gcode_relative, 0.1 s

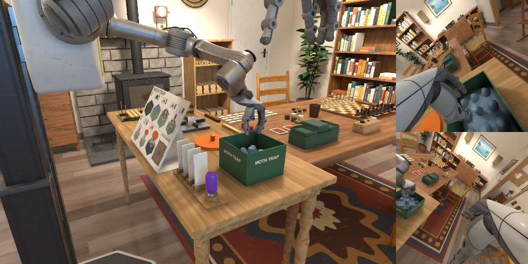R 405 -498 488, 0 0 -100, 100 0 0, 104, tips 9 -10 133, 25 112 135, 7 113 135, -11 113 131. L 613 -144 166, 0 2 -100, -99 -16 0, 34, tips 14 -25 135, 26 -76 136, 7 -76 135, -11 -43 71. Base. Camera 53 -857 487, 40 85 -34, 90 -43 -2

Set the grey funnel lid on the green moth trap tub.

T2 G91 G1 X0.6 Y11.7 Z3.1 A0.0 B0.0 C0.0 S36.6
T2 M100 (thumb) 0.2 1.2 -1.1
T2 M100 (index) 0.0 -1.9 0.0
T2 M100 (middle) 0.0 -1.9 0.0
